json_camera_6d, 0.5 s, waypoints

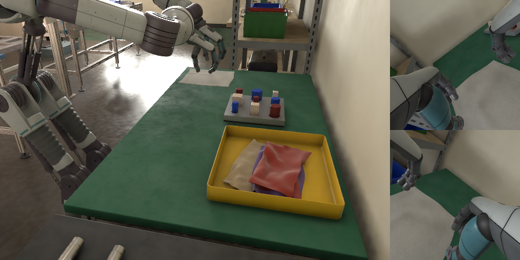R 45 -293 1461, 1 89 45, 99 5 -12, 40, tips 21 28 153, 30 88 155, 6 88 154. L 96 -385 1634, 3 89 46, -94 -13 31, 40, tips 21 -28 153, 30 -88 155, 6 -89 155. Base. Camera 1303, 0 -88 -47
{"right": {"position": [0.045, -0.293, 1.461], "rotation": [0.132, -0.451, 0.883, 0.991, 0.054, -0.121], "gripper": 0.040, "thumb": [0.021, 0.028, 0.153], "index": [0.030, 0.088, 0.155], "middle": [0.006, 0.088, 0.154]}, "left": {"position": [0.096, -0.385, 1.634], "rotation": [-0.331, 0.444, -0.833, -0.943, -0.130, 0.306], "gripper": 0.040, "thumb": [0.021, -0.028, 0.153], "index": [0.030, -0.088, 0.155], "middle": [0.006, -0.089, 0.155]}, "base": [0.000, 0.000, 0.000]}

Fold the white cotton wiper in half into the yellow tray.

{"right": {"position": [0.047, -0.266, 1.482], "rotation": [0.134, -0.459, 0.878, 0.991, 0.061, -0.119], "gripper": 0.039, "thumb": [0.022, 0.028, 0.153], "index": [0.030, 0.087, 0.155], "middle": [0.006, 0.087, 0.154]}, "left": {"position": [0.097, -0.357, 1.655], "rotation": [-0.333, 0.443, -0.833, -0.943, -0.150, 0.297], "gripper": 0.040, "thumb": [0.021, -0.028, 0.153], "index": [0.030, -0.088, 0.155], "middle": [0.006, -0.089, 0.155]}, "base": [0.000, 0.000, 0.000]}
